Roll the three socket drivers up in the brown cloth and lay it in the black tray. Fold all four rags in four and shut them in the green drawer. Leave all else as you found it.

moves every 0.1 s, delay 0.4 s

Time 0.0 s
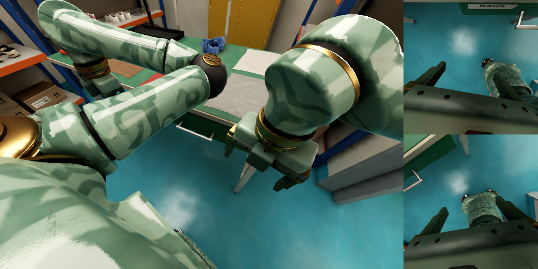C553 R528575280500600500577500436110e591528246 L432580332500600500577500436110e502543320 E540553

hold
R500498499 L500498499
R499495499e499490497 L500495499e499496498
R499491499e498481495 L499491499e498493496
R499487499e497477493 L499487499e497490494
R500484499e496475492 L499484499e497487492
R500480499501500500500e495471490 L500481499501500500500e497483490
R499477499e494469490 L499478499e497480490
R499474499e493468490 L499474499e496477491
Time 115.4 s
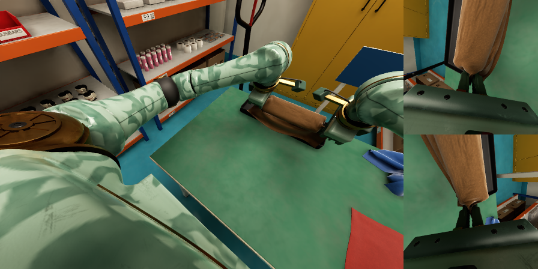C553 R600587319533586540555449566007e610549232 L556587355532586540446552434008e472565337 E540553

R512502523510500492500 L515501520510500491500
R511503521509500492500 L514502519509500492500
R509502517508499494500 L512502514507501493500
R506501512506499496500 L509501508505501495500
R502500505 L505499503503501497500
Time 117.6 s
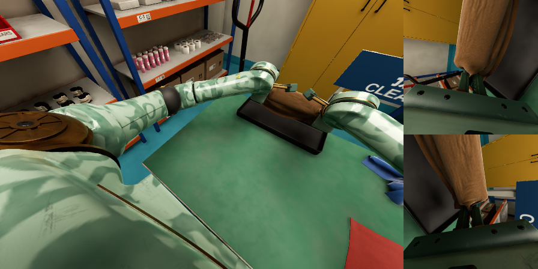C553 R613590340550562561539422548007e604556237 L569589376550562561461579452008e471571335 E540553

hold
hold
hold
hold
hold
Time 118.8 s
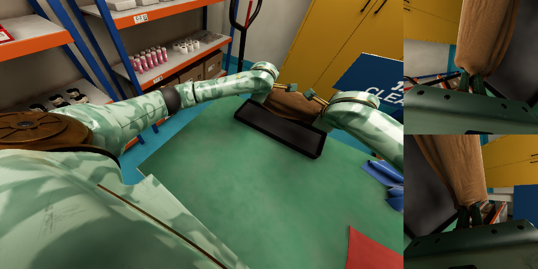C553 R613590340550562561539422548007e604556237 L569589376550562561461579452008e471571335 E540553

R499511500501500499500 L502511496501501498500
R498512500502499499500 L501512497501501498500
R498512500502499499500 L501512497
R498511499 L501511496501501499500
R496511497 L500510495
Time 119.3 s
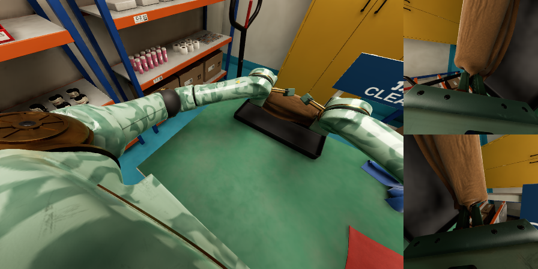C553 R613594340550560562538420547007e604559237 L569594376550560562462580453008e471573334 E540553

R495511496 L499510493
R494510494 L497510491
R492510493 L496509491
R492509493 L495507490
R492508493 L495508490
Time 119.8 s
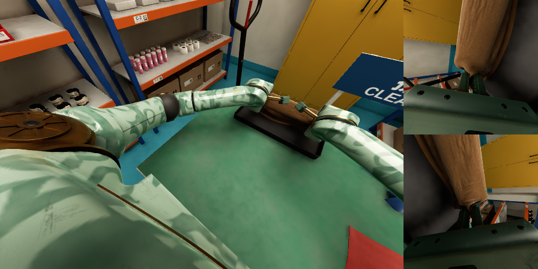C553 R613601339551559563537419546007e603562236 L569600375551559563462581455008e470576333 E540553

R491507492 L494507489499500500500
R491507491 L494506489
R491506491499500501500 L494506488499501500500
R491506490 L494505488499501500500
R490505490498499501500 L493504488498500500500
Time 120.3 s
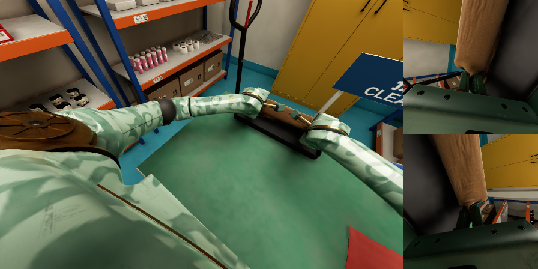C553 R610606336551559563537419546007e603566234 L566605372551559563462581455008e467579332 E540553

R490504490498499502500 L493504488498500501500
R492502492e502499498 L495502490
R494501495499500501500 L497501492499501500500
R496500497
L500500496499500500500
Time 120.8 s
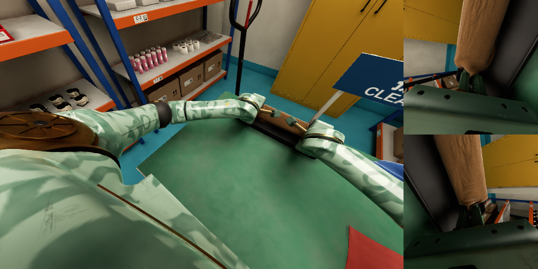C553 R606609331550561561538421548007e604569231 L562609367550561561461579453008e463582331 E540553

hold
hold
hold
hold
R497500498 L500499496
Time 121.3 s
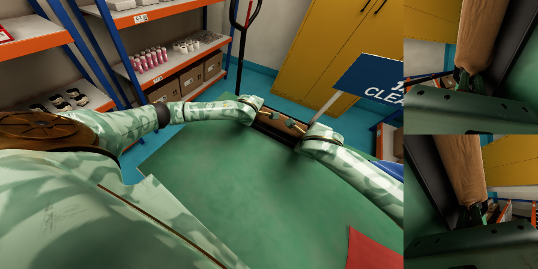C553 R604610329550563560540422549007e605568230 L560609365549563561460578451008e462583331 E540553

R496501497500499501500 L498500495499501500500
R495502496499499501500 L497501494
R495502496499500501500 L497502493499500500500
R495502495499500502500 L497502493498500501500
R495502496496499503500 L498502495496501503500
R496503498494499505500 L499502496494501504500
R498503499493500506500 L500502497492500505500
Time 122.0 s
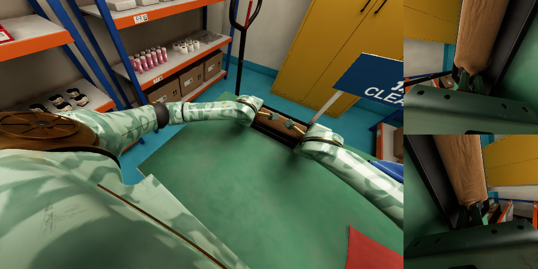C553 R603611328549564560540423550007e605569230 L559610364549564560460577451008e461583331 E540553

R499502500492500507500 L501502498492500506500
R499502500492499507500 L501502498492501507500
R498502500492499507500 L501502498492501507500
R498501500492500506500 L501502499492500506500
R499501500492500506500 L502502499492500506500
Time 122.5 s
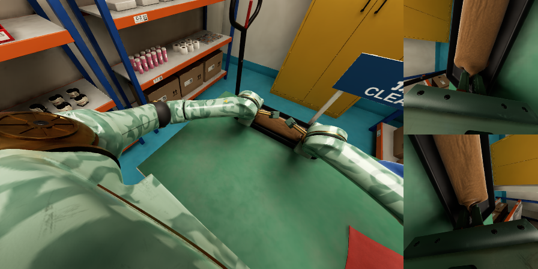C553 R602613327543573553546431556007e605568231 L558612362544573553454569444008e462582331 E540553

R499503501492499507500 L502502498491500507500
R499503501492499507500 L501502498491500507500
R499502501492500507500 L501503498492501506500
R499501501492500506500 L501503499492501506500
R499502501492499506500 L502503499492500507500
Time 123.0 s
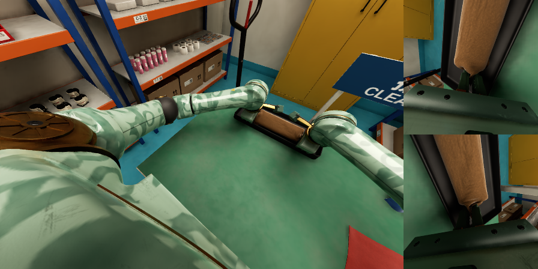C553 R602614327534584542553446565007e603565235 L559613363534584542447554435008e468578332 E540553

R499502501492499507500 L502503499492500507500
R499502501492500507500 L501502499492500506500
R499502501491500507500 L501502499492500506500
R499502501491500507500 L501503499492500507500
R499502500492499506500 L502503499492501507500
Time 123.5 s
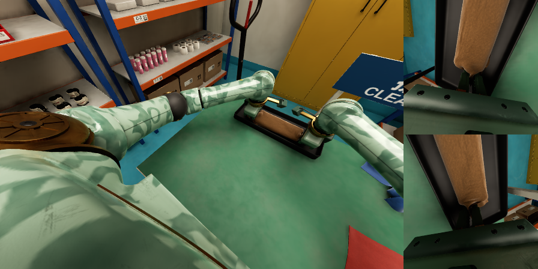C553 R603615328523593529558463572007e600562240 L559614363523593528441536428008e476574332 E540553

R499501500494499505500 L501502498493501505500
R499501500496500504500 L501502498495500503500
R499501500497500502500 L501501498498500502500
hold
hold
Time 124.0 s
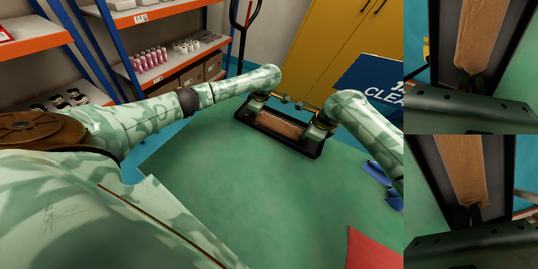C553 R603616328511598514562482577007e593559248 L559615364512598514437518424008e485569331 E540553

hold
R499500500500500500511 L501500498500500500510
R499499500500500500521 L501500499500500500520
L500500499
hold
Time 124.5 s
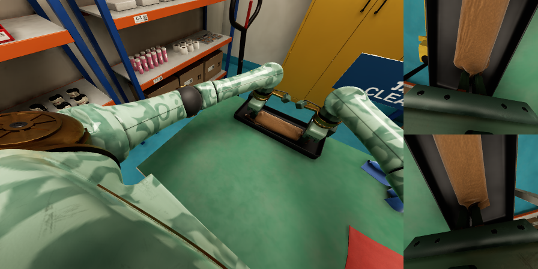C553 R603616328509599511562486577007e590558251 L559615364509599511437515424008e488567330 E540553

L499499499
hold
hold
R502496497500500500503 L498497501500500500503
R504492495501500500508 L495493503500500500508
R506488493501500499500 L493489505
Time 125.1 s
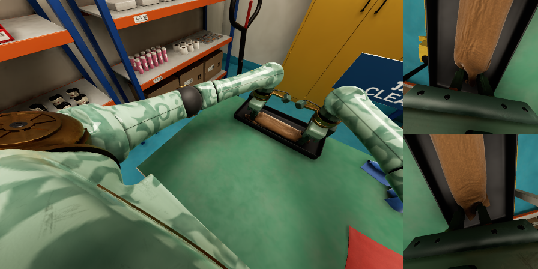C553 R603616328509599511562486577028e590558251 L560615364509599511437515424028e488567330 E540553

R506486492 L491486505501499499500
R505485492 L490485504
R505484491 L490485502
R504484490 L491485500
R502484489 L491484499
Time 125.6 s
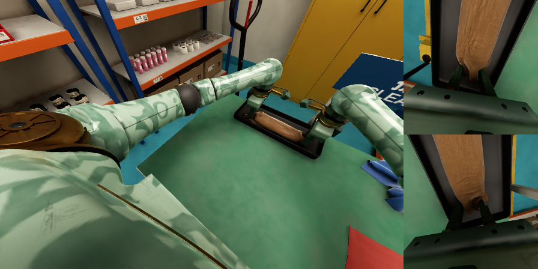C553 R605613326510599512562485577036e593557249 L557612365510599511437515424036e487566331 E540553

R500484489e512491490 L490484499
R499485489 L490485498e491492507
R498488491 L493489497
R498492494 L495493497
R499496497 L497496498
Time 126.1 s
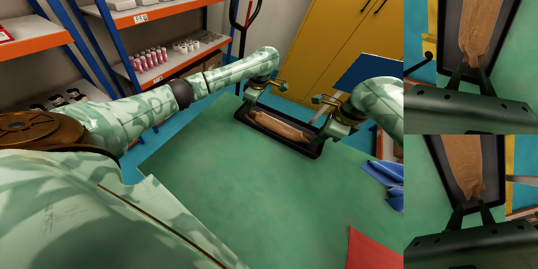C553 R607604321510599512562484577036e599554244 L552604366510599512438516424036e481565334 E540553

hold
hold
R500499500
R500498499 L499499499
R504494494 L494495494499500501500
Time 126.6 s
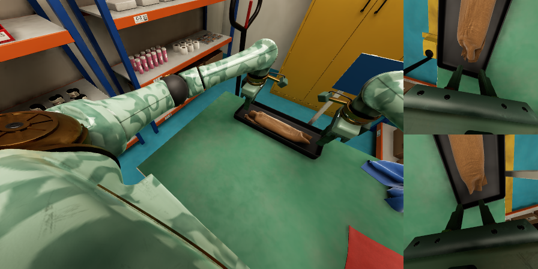C553 R607600318510599512562485577036e603552240 L550600365510599512438516424036e477563336 E540553

R509490488500500499497 L487491489498500501497
R514485482 L480487484498500501500
R518482477500500500500 L475485479498500502500
R520482475 L473484477497500503500
R522483474 L473485477496500503497
R522486474 L473487477496500503500
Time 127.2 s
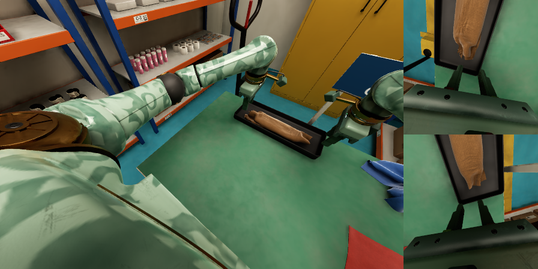C553 R609597315510599512562484577033e605551238 L546597362510599511438514423033e475562338 E540553

R523488473500501500500 L472488476497500503500
R524491473 L472489476497500502500
R525494473499500500506 L472490476497500502500
R526496474 L473492477497500502500
R527496476500500501505 L474493478498500502500
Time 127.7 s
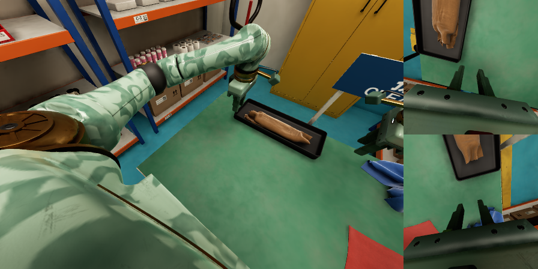C553 R621588301510599512562484577033e614547225 L532590350506600507437509423030e462557342 E540553

R528496476 L474493478498500502500
R529497476499500500504 L475493478497500502500e482493500
R529498478 L476495479497500502500
R529498480 L477496480498500502500
R523499483 L482497484498500502500
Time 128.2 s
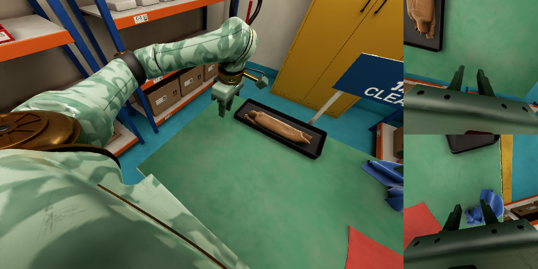C553 R635585287509599512563485576044e619546212 L518585338503600504437505423030e449550344 E540553

R516499488500500500500 L488498489
R508499494 L494500494
R502499499500500500503
hold
hold
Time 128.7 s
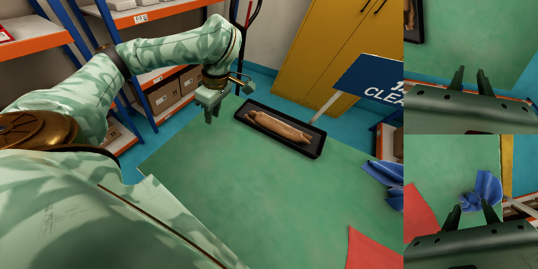C553 R650585277509599511563485577048e621546205 L507583328500600500437500422030e439547344 E540553

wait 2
E492501
E468503
E435505
E404508
L499499499 E386510
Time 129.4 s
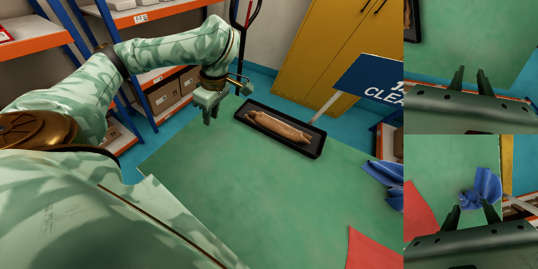C553 R651584276509599511563486577051e621546204 L506583327500600500437500422030e438546344 E540553

R500500499 E386510
E405508
E439505
hold
hold
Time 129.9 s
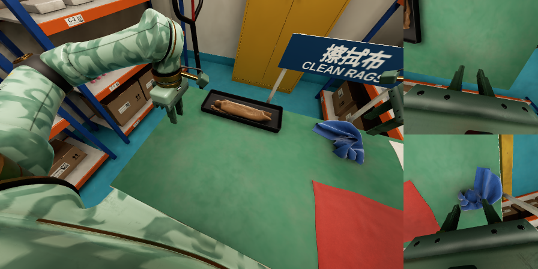C555 R626584326505599514532485593051e623545248 L472583323500600500467500405030e403546316 E520554

hold
hold
hold
hold
R498499500500504501500
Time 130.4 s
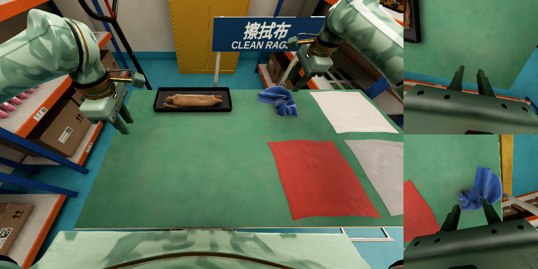C556 R588583362500599515500485599051e611545288 L443582309500600500501500400030e381545279 E500556

R497499500500509501497
R496500501501513502500
R495500501501516503496
R495501501501518503500
R495501502501518503500
R495501502501518503500
